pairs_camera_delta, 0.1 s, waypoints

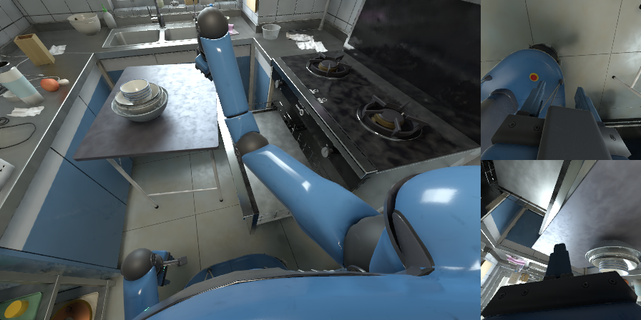R -111 -312 645, -19 6 98, -64 75 -17, 0. L -266 403 637, 0 59 81, 0 -81 59, 60. Base. Head -15 53. Camera 879, 0 -60 -80

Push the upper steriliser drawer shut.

R: position x=-1 y=+0 z=+3 rotation rx=+0.1 ry=+0.3 rz=-0.1 | L: position x=+0 y=-1 z=+0 rotation rx=-0.1 ry=+0.1 rz=+0.0 | base forward=-2 left=+0 turn_left=-0.6 | head pan=+0.3 tilt=+0.1
